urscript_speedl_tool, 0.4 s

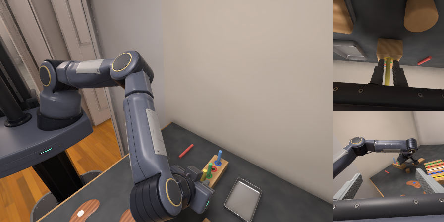R -386 221 160, 94 7 33, 29 30 -91, 110. L 86 428 274, 50 66 56, -74 0 67, 17. Camera 483, -2 56 83, 100 3 0

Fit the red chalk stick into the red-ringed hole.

speedl(in_tool([0.000, 0.000, 0.000, 0.00, 0.00, 0.00]), a=5) # right
rq_move(0) # right
speedl(in_tool([0.005, -0.001, -0.080, 0.00, 0.00, 0.00]), a=5) # left
rq_move(215) # left
